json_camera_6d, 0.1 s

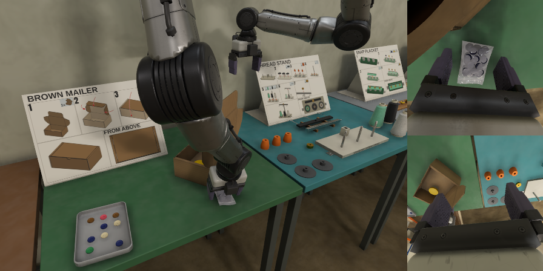R 155 -252 972, 0 88 48, 89 -22 40, 94. L 61 166 776, -7 67 74, 97 -12 20, 72. Base. Camera 541, 0 -88 -48
{"right": {"position": [0.155, -0.252, 0.972], "rotation": [-0.456, -0.423, 0.783, 0.890, -0.221, 0.398], "gripper": 0.094}, "left": {"position": [0.061, 0.166, 0.776], "rotation": [-0.222, -0.736, 0.640, 0.972, -0.119, 0.200], "gripper": 0.072}, "base": [0.000, 0.000, 0.000]}

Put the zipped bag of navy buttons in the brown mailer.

{"right": {"position": [0.155, -0.252, 0.972], "rotation": [-0.456, -0.423, 0.783, 0.890, -0.221, 0.399], "gripper": 0.094}, "left": {"position": [0.060, 0.170, 0.780], "rotation": [-0.222, -0.735, 0.641, 0.972, -0.119, 0.200], "gripper": 0.072}, "base": [0.000, 0.000, 0.000]}
